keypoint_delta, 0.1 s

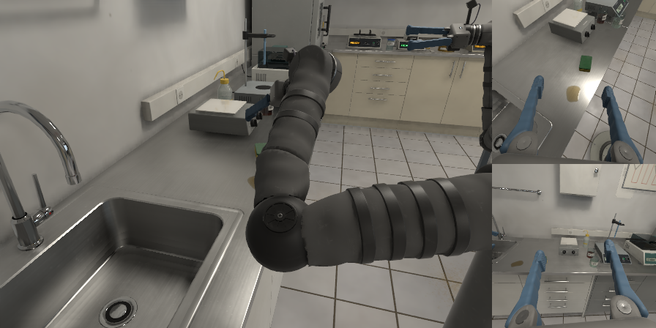R 557 129 1154, -94 7 34, 32 -24 92, 124. L 74 286 803, -23 63 74, 97 17 15, 124. Camera 1427, 0 47 88, 100 0 0

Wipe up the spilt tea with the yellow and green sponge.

R500500500500500500500500500 L494529559512511485509521493
